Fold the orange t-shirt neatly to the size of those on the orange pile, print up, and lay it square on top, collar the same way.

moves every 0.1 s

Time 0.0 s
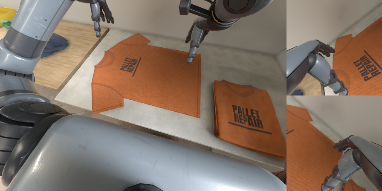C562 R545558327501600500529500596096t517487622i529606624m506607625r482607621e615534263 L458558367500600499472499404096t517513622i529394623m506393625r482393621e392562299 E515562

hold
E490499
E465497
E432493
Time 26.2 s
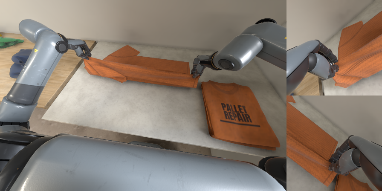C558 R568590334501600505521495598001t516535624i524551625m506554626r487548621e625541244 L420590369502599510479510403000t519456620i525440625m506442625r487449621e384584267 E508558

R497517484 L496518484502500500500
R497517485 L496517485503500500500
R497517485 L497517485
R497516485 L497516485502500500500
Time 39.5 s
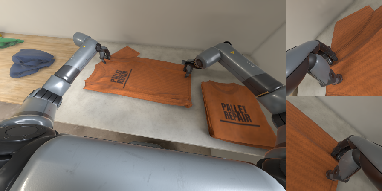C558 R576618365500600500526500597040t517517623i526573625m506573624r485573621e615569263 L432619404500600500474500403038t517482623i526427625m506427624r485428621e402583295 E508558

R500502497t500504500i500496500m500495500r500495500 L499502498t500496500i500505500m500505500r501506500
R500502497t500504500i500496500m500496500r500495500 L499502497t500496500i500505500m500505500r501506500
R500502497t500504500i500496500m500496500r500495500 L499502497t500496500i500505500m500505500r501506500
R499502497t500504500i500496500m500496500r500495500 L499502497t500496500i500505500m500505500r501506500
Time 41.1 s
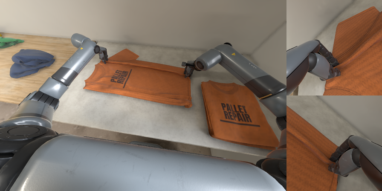C558 R575618361500600500526500597003t516534624i524553626m506553625r487549621e616568261 L431618401500600501474501403003t516468625i524448625m506449626r487452621e400583292 E508558

Rm500495500 Lt504465485i498521491m500511494
Rt500505499i500497499m500497500 L500503500t507456477i498527486m500515492
Rt502517495i499490497m500496498
Rt503529488i499483492m500492495
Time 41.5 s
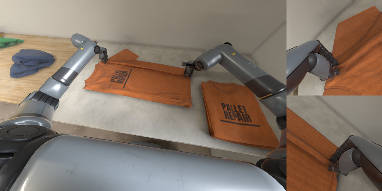C558 R575618362500600500526500597001t516534625i524551625m506552626r487548621e616568261 L431618401500600501474501403000t516465624i524449625m506448625r487452621e400583292 E508558

Rt506542479i498476488m500488493
Rt507544476i498473486m500487492
hold
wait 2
R500499499 L499500498
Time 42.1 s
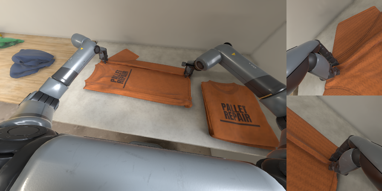C558 R575618361500600500526500597000t516536624i524552625m506553625r487548621e616568261 L431618401500600501474501403000t516465624i524449625m506448625r487452621e400583292 E508558

R500496496 L499496496
R499491494 L499491494499500500500
R499487492499500500500 L498486492
R498484491 L498483491499500500500
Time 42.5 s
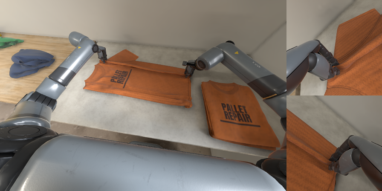C558 R575615359500600499526501597000t516536624i524552625m506553625r487548621e617566260 L431615398500600500474500403000t516465624i524449625m506448626r487452621e398582291 E508558

R498484491499500500500 L497483490
R498484490 L498483490499501500500
R497484490499500500500e503496496 L497483490
R498484491498500500500 L498483491498500500500
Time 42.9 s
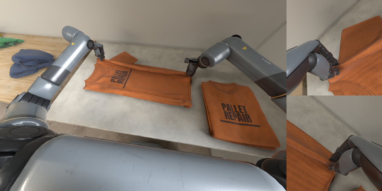C558 R574608355500600498526502596000t516536624i524552625m506553625r487548621e619563258 L430608394500600499474499404000t516465624i524449625m506448626r487452621e395580289 E508558

R498487492 L498485492
R499489494 L498488494499500501500
R499492495 L499492495
R500495497 L500495497
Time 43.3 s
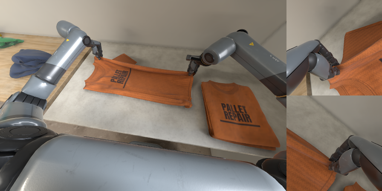C558 R573603352500600497526503596000t516536624i524552625m506553625r487548621e620562257 L429603391499600497474497403000t516465624i524449625m506448626r487452621e393578288 E508558

L500498499
hold
hold
hold
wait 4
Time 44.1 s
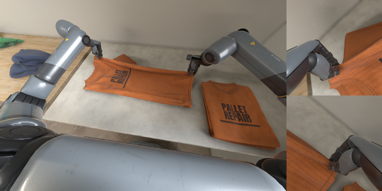C558 R573602352500600497526503596000t516536624i524552625m506553625r487548621e620561257 L429602391499600497474497403000t516465624i524449625m506448626r487452621e393578288 E508558

R499497497 L499496497
R499493495499500501500 L499493494499500500500
R498489492 L498490492
R498488491499500500500 L498488491499500500500
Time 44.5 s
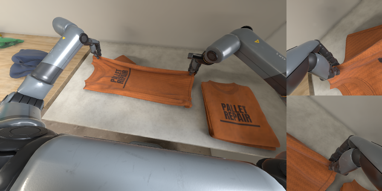C558 R572599349499600496526504596000t516536624i524552625m506553625r487548621e620560256 L428599388499600496474496403000t516465624i524449625m506448626r487452621e392577287 E508558

R498486489 L497487489499500500500
R497485488499500500500 L497485488
R497484487498500500500 L497483487498500501500
R497482486 L497482485
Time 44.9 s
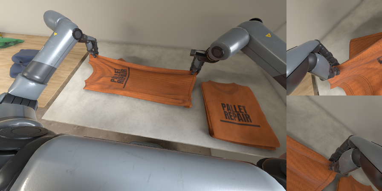C558 R571593344499600494526506596000t516536624i524552625m506553625r487548621e622557255 L427592383498600494474494404000t516465624i524449625m506448626r487452621e389575285 E508558

R497481484498500501500 L496482484498500500500
R496481482498499501500 L496481483498501500500
R496480482498500500500 L495479482498501501500
R496481482498500500500 L495480481498500501500e491489492
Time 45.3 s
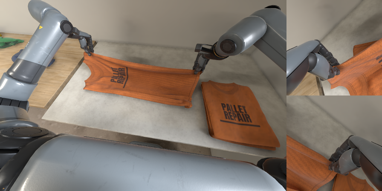C558 R569584337498600492526508596000t516536624i524552625m506553625r487548621e623552252 L425584376497600492474492404000t516465624i524449625m506448626r487452621e386572282 E508558

R496480481497500500500 L495481481498500500500
R496480480 L496480480498500500500
R495480480498500501500 L495480480497500500500
R496481480498500501500 L495481480497500501500
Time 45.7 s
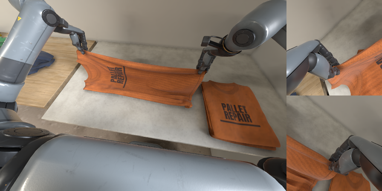C558 R567576328497599489526511596000t516536624i524552625m506553625r487548621e624548250 L422575367497599489474489404000t516465624i524449625m506448626r487452621e382568279 E508558

R496482480497500500500 L495482480
R496483480497500500500 L495483480498500500500
R495484481 L495484481497500500500
R496486482498500500500 L496485482
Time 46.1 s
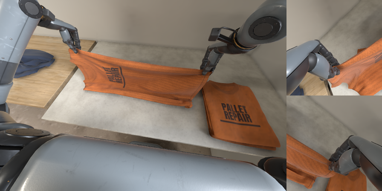C558 R564569320497599487526514596000t516536624i524552625m506553625r487548621e625544247 L420568359497599486474486404000t516465624i524449625m506448626r487452621e380566276 E508558

R496487484498499501500e501496496 L496487484498500501500
R497488485498499501500e500496497 L496488485
R498490486498500500500e500496497 L496489486e495490491
R498491487 L497491487498500500500e493486489
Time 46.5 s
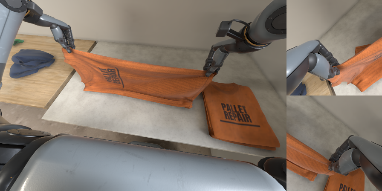C558 R563564314496599484526516595000t516536624i524552625m506553625r487548621e625542245 L419564353496599485474485405000t516465624i524449625m506448626r487452621e378564272 E508558

R497492489499500500500 L498492489e495489492
R498494492 L498494492
R499497496 L499497496
R500499499499500500500
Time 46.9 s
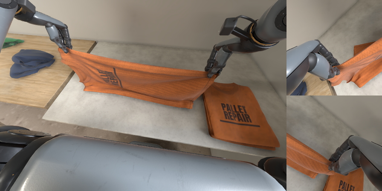C558 R562562311496599484526517595000t516536624i524552625m506553625r487548621e625540244 L418562350496599484474483405000t516465624i524449625m506448626r487452621e377562270 E508558

hold
hold
hold
hold
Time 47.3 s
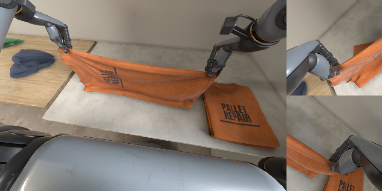C558 R562562311496598483526517595000t516536624i524552625m506553625r487548621e625541245 L418562350496599484474483405000t516465624i524449625m506448626r487452621e377562270 E508558

hold
hold
hold
hold
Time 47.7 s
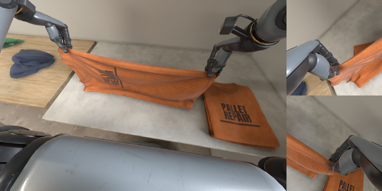C558 R562562311496598483526517595000t516536624i524552625m506553625r487548621e625541245 L418562350496599484474483405000t516465624i524449625m506448626r487452621e377562270 E508558

hold
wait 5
R501502501 L500501502
R501504503 L501503504499500501500
R501505505499500500500 L501505505
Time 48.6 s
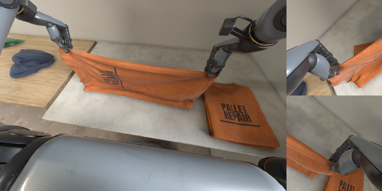C558 R562563311496598483526517595000t516536624i524552625m506553625r487548621e625541245 L418562350495598483475482405000t516465624i524449625m506448626r487452621e377561271 E508558

R502506506 L501506506
R502506506499500501500 L501506506499500500500
R501507506 L502507506
R502508507499500500500 L502507507499500500500
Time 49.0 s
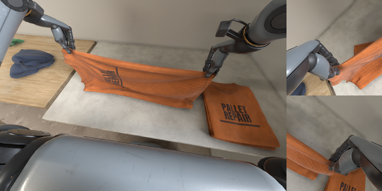C558 R563566314495598482526519595000t516536624i524552625m506553625r487548621e625542246 L419565353495598482475481405000t516465624i524449625m506448626r487452621e377560272 E508558

R502509508499500500500 L502509508
R502509509499500500500 L502509509499500500500
R502510509499500500500 L502510509
R502510509499500501500 L502510509499500500500
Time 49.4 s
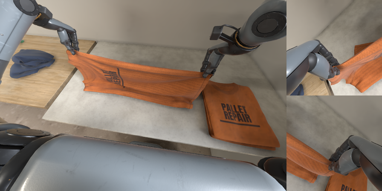C558 R564570318495598480526521594000t516536624i524552625m506553625r487548621e624545248 L419569356495598480475479405000t516465624i524449625m506448626r487452621e378560273 E508558

R503511509498500501500 L503511509498500501500
R503512510 L503512510
R502512511498500500500 L503513511499500500500
R502513511498500500500 L502513511498501500500
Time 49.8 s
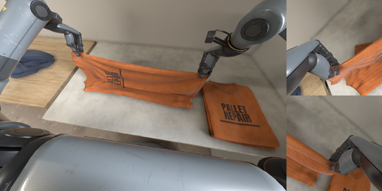C558 R565575322494597477525524594000t516536624i524552625m506552625r487548621e624547250 L421575361494597478475477406000t516465624i524449625m506448626r487452621e379560276 E508558

R502514511498500501500 L502513511498500500500
R503515511498500501500 L503515511498500501500
R503515510498500501500 L503516511498500501500
R503516511497500501500 L503516511497500501500
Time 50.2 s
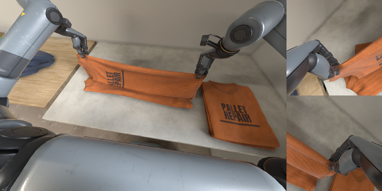C558 R566581326493596474525527593000t516536624i524552625m506552625r487548621e623551253 L422581365493596474475473407000t516465624i524449625m506448626r487452621e382562280 E508558

R503516511497500500500 L503516511497500500500
R503516511497500500500 L503516511497500500500
R503516511497500501500 L502517511497500501500
R502516512498500501500 L503516512497500501500
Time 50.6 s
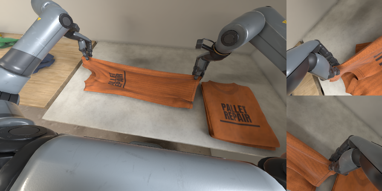C558 R567588330492595470525531592000t516536624i524552625m506552625r487548621e622554256 L423587369492595470475469408000t516465624i524449625m506448626r487452621e385564285 E508558

R503516512498500501500 L503516512498500501500
R503516513497500501500 L503515513498500501500
R503516513496500501500 L503515513497500501500
R503515514496500501500 L504515514497500501500
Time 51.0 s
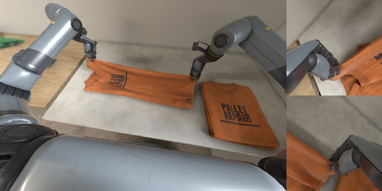C558 R569595336490593465524536590000t516536624i524552625m506552625r487548621e619557260 L425595375491593466476464410000t516465624i524449625m506448626r487452621e389566291 E508558

R504515515496500501500 L504516514497500501500
R504514515496500501500 L503515514497500501500
R503514514497500501500 L503514514497500500500
R503514514497500501500 L504513514497500500500
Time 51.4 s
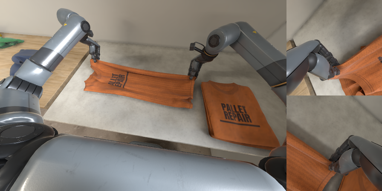C558 R570602342489591459524542588000t516536624i524552625m506552625r487548621e616560265 L426601381490591461476459412000t516465624i524449625m506448626r487452621e395568297 E508558

R504513514496500501500 L504513514498500501500
R504512514496500501500 L504512514498500501500
R503511514497500500500 L503511514497500501500
R503511514497500500500 L503510514
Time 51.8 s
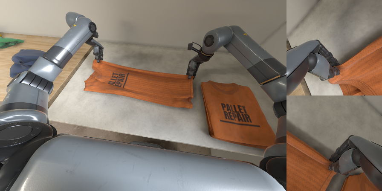C558 R572607348488588454523548585000t516536624i524552625m506552625r487548621e612562270 L428607387489589457477455414000t516465624i524449625m506448626r487452621e402568303 E508558

R503509514497500501500 L503510513498500501500
R503509513498500501500e490506511 L503509513
R503508513498500501500 L504508513499500500500
R503507512498500501500 L503508512499500500500
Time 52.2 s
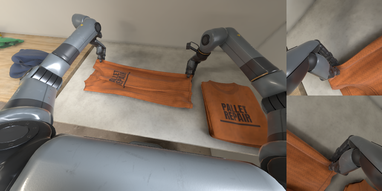C558 R574611354486586450522551583000t516536624i524552625m506552625r487548621e608564275 L429610393488588454477453415000t516465624i524449625m506448626r487452621e409567308 E508558

R503506512498500500500 L503507511499500500500
R503506511498500500500 L503506511
R502505511498500500500 L503505511499500501500
R502505510498500500500 L503505510
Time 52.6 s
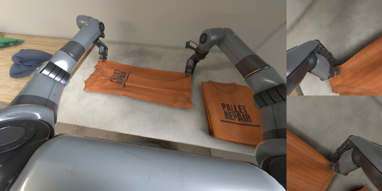C558 R575613358486584448522554581000t516536624i524552625m506552625r487548621e604564280 L431613397488588453477452415000t516465624i524449625m506448626r487452621e416565312 E508558

R502504509 L502504509
R502503509499500501500 L502504508
R502503508499500501500 L502503507
R502503507 L502503507
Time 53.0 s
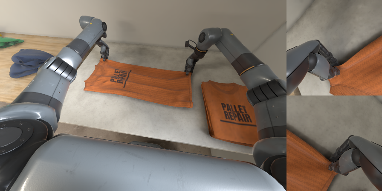C558 R576615362485583446522556580000t516536624i524552625m506552625r487548621e600564283 L432615401487587453478451416000t516465624i524449625m506448626r487452621e422563315 E508558

R501502506499500500500 L502503506499500500500
R501501503
hold
hold
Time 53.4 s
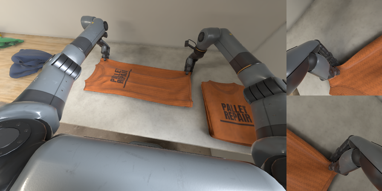C558 R576616364485582445522557579000t516536624i524552625m506552625r487548621e599563285 L432616403487587452478450416000t516465624i524449625m506448626r487452621e427562317 E508558

hold
hold
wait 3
Rt505537482i498479490m500491495r500503501 Lt505464483i498521490m500510494r500497500
Rt502514494i500499499m500506499r499512501 L500499500501500500500t502487494i500499499m500494498r499488501
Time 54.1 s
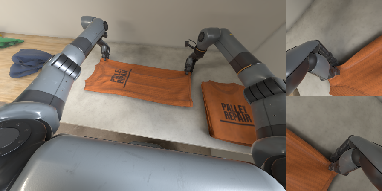C558 R576615364485582445522557579000t516536624i524552625m506552625r487548621e599563285 L432616403487587452478450416000t516465624i524449625m506448626r487452621e427562317 E508558

R500499501t501488499i502521501m500522501r498522501 Lt501512499i502479500m500481500r498478501
R500498501501500500500t501479499i502524500m500519500r498523500 L500499501501500500500t501521500i502474500m500478500r498476500
Rt501473500i502523498m500517499 L500498501t501526501i502475498m500482499r499484499
R501499501t500485500i501513498m500510499r499510499 L500498501501500500500t500514500i501487499m500488499r499490499
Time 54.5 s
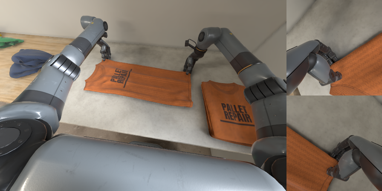C558 R576615364485583446522556580037t517519623i526572625m506572625r485572622e599563285 L432615403487587453478451416039t517481624i526425625m506427625r485427622e426562317 E508558

R500499501501500500500t500495500i501508499r499506499 L500498501t500504500i500496500m500495500r499494499
R500499501t499501500i501506500m500505500 L500499501501500499500i500501500
R500498501 L501498502
R501498502 L501498502501500500500i500501500
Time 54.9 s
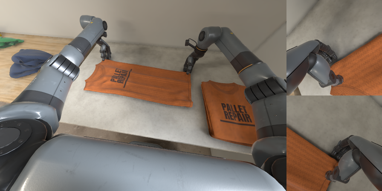C558 R577614365485583446522556580048t517515623i527579624m506579624r485578621e599563285 L432615404488588454477453415047t517485624i526422624m506422625r485421621e425562317 E508558

R501498502501500499500i500502501m500500501 L501497502502500500500
R500497502i500499501m500499501 L500497501
R500496502501500500500 L500497501501500499500
R500497502502500500500i500498500m500499500 L501497502502500499500
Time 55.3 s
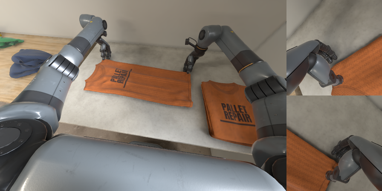C558 R577613366486584447522555581048t516515623i527580625m506579625r485578621e599562285 L432613404489589456477455414047t517485624i526422625m506422625r485421621e424562316 E508558

R501497503503500499500i500498500 L501497503504500499500
R502496505504500499500 L501496504505500499500
R502495506505500499500 L500495505505500499500
R502495507505500499500 L501495506505500499500
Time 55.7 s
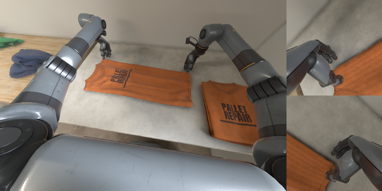C558 R577612368487587452523550584047t516515623i526578625m506579625r485578621e600561285 L433612406490592462476461411047t517485624i526422625m506422625r485421621e422563315 E508558

R502495507505500499500 L502495506506500499500
R501494506505500499500 L502494505506500499500
R501494504505500499500 L500493504506500498500
R500493502506500498500 L500492502505500498500
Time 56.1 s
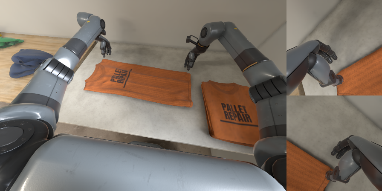C558 R578609371489590459523543587047t516515623i526578625m506579625r485578621e601561284 L434610409492595470475469408047t517485624i526422625m506422625r485421621e418564313 E508558

R500491500506500498500 L500491500505500499500
R500489499507500498500 L500489499505500499500
R500487498507500499500 L499487498505500499500
R500485498507500499500 L499484498506500498500
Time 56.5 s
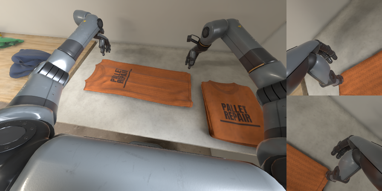C558 R578605371492594468525533591047t516515623i526578625m506579625r485578621e605560280 L434605409494597477475476406047t517485624i526422625m506422625r485421621e414566311 E508558

R500483498507500499500 L499482498506500498500e486498493
R499481497507500498500e508498492 L500480498505500499500e488496493
R499479496507500498500 L500479496505500499500e488496494
R499478496507500498500 L499478495505500499500
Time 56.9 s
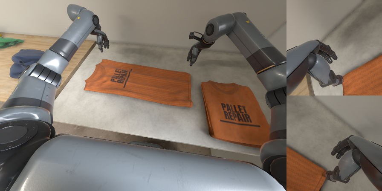C558 R578599371494597477525524594047t516515623i526578625m506579625r485578621e609559277 L434598409495599484474484405047t517485624i526422625m506422625r485421621e408565308 E508558

R500476495507500498500 L498476495505500498500
R499477495506500499500 L498477495505500498500
R499486497504500499500 L499485496
R500495499
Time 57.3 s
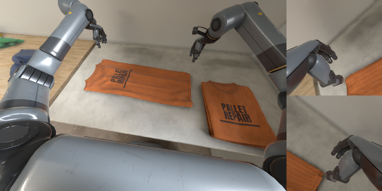C558 R578589369497599487526514596047t516515623i526578625m506579625r485578621e612556274 L433588407498600492474492404047t517485624i526422625m506422625r485421621e404564305 E508558

hold
hold
L500499500
R500494499e500496501 L500494500e500495500
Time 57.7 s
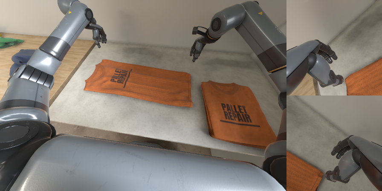C558 R578589369497599487526514596047t516515623i526578625m506579625r485578621e612556273 L433588407498600492474491404047t517485624i526422625m506422625r485421621e404564305 E508558

R500486500e500488501 L500487500e500487500
R500479500e500481501 L500479500e500480500
R499475500e500478501 L500474499e500478501
R500479499e500481500 L500478499e500481500
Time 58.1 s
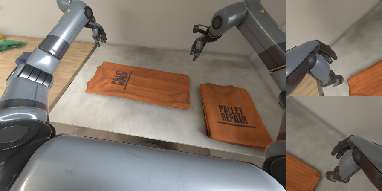C558 R578587369497599487526514596047t516515623i526578625m506579625r485578621e612555274 L433586407498600492474491404047t517485624i526422625m506422625r485421621e404563306 E508558

R500481500e500481500 L500481500e500482500
R500484500e500483500 L500485500e500483500
R500488500e500485499 L500489500e500485499
hold
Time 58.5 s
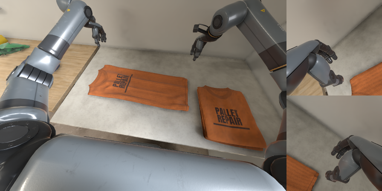C558 R578588369497599487526514596047t516515623i526578625m506579625r485578621e612555273 L433588407498600492474491404047t517485624i526422625m506422625r485421621e404563305 E508558

L500500500
hold
hold
hold
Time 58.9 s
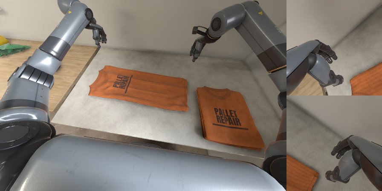C558 R577589369497599487526514596047t516515623i526578625m506579625r485578621e612556273 L433589407498600492474491404047t517485624i526422625m506422625r485421621e404564305 E508558

L501499494501498500500t500505500i501495500m500494500r500495500
L503499488501496500500t500511500i501489500m500489500r499489500
L504500484501495500500t500514500i501486500m500486500r499487500
R500500500 L506500482501494500500
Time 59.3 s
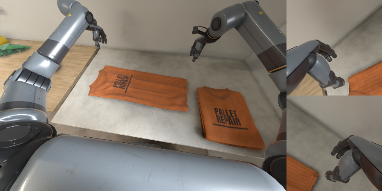C558 R578589369497599487526514596047t516515623i526578625m506579625r485578621e612556273 L434588403498600493479493403066t517494624i527412625m506412625r484411621e400566302 E508558

L507501478501493500500
L508501476502493500500i500499500
L509502473502492500500
L511503471502490500500
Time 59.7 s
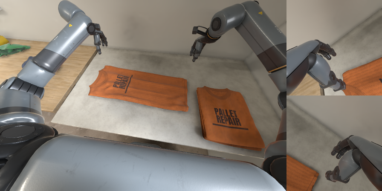C558 R578589369497599487526514596047t516515623i526578625m506579625r485578621e612556273 L437589393499600496490496401076t517500624i528407625m506407625r483407621e394569295 E508558

L512503470502489500500
L513503469502490500500
L514504468502489500500
L514504468501488499500
